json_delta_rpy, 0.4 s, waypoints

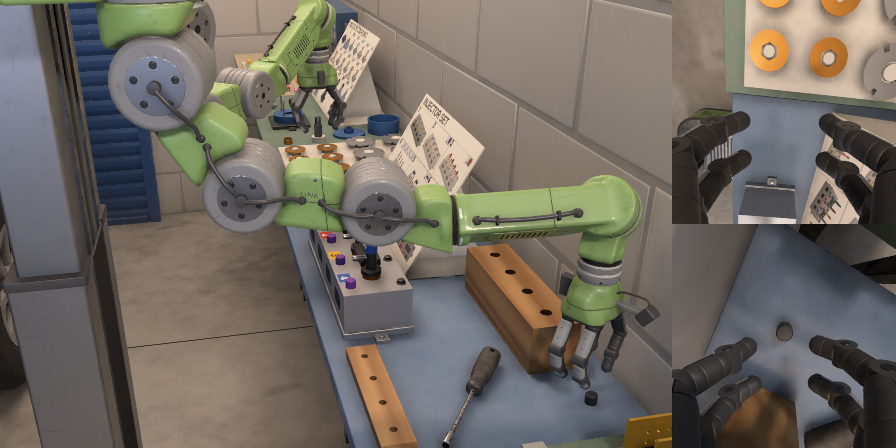R 640 -291 54, 0 0 -100, -87 -50 0, 42, tips 19 -29 146, 18 28 147, -18 29 147, -18 -28 147. L 389 567 198, 0 0 -100, 100 9 0, 55, tips 18 36 147, 18 -36 146, -18 -36 147, -18 37 146. Base. Camera 131 -1096 682, 16 90 -41, 98 -18 -2

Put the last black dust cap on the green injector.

{"right": {"position": {"x": -0.8, "y": 0.3, "z": -38.9}, "rotation": {"roll": 0.1, "pitch": -0.1, "yaw": -0.1}, "grip": 0.09, "thumb": {"thumb_x": 0.0, "thumb_y": 14.9, "thumb_z": 0.5}, "index": {"index_x": 0.0, "index_y": -14.5, "index_z": 0.1}, "middle": {"middle_x": 0.0, "middle_y": -14.5, "middle_z": 0.1}, "ring": {"ring_x": 0.0, "ring_y": 14.5, "ring_z": 0.1}}, "left": {"position": {"x": 0.1, "y": 0.1, "z": -0.1}, "thumb": {"thumb_x": 0.0, "thumb_y": 0.0, "thumb_z": -0.7}, "index": {"index_x": 0.0, "index_y": -0.1, "index_z": -0.1}, "middle": {"middle_x": 0.0, "middle_y": 0.3, "middle_z": 0.0}, "ring": {"ring_x": 0.0, "ring_y": -0.3, "ring_z": 0.2}}}
